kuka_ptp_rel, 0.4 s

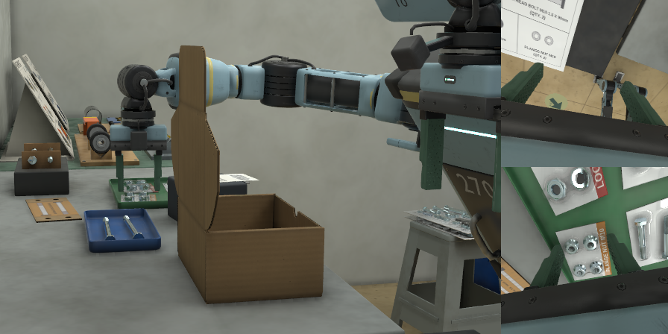R joints 135 63 -100 66 -85 91 -75, 570 -547 31, 0 1 -100, -98 20 0, 61. L joints 160 68 -100 109 109 -107 42, 446 375 180, 0 0 -100, 0 -100 0, 110. Torso joints 273. Base. Camera 920 1035 320, -35 -93 -15, -94 35 1

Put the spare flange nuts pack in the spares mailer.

R: PTP_REL {A1 -1.03, A2 0.18, A3 -0.06, A4 0.04, A5 -0.02, A6 -1.10, A7 0.01}
